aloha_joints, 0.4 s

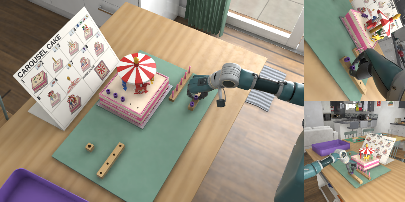R joints -6 41 -4 110 32 -59 -7, 469 -303 49, 6 -20 -98, 94 35 -1, 6, tips 15 32 125, 15 63 126, 6 44 74, -10 40 66, -22 39 60. Torso joints 786. Base. Camera 225 450 1143, 29 -48 -82, -86 -52 0
[-0.107, 0.716, -0.077, 1.911, 0.557, -1.024, -0.114, 0.06, 0.015, 0.032, 0.125, 0.015, 0.063, 0.126, 0.006, 0.044, 0.074, -0.010, 0.040, 0.066, -0.022, 0.039, 0.060, 0.786, 0.000, 0.000, 0.000]

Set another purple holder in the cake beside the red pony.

[-0.107, 0.716, -0.077, 1.912, 0.557, -1.024, -0.114, 0.00, 0.015, 0.038, 0.124, 0.015, 0.058, 0.125, 0.006, 0.044, 0.073, -0.010, 0.040, 0.066, -0.021, 0.039, 0.059, 0.786, 0.000, 0.000, 0.000]
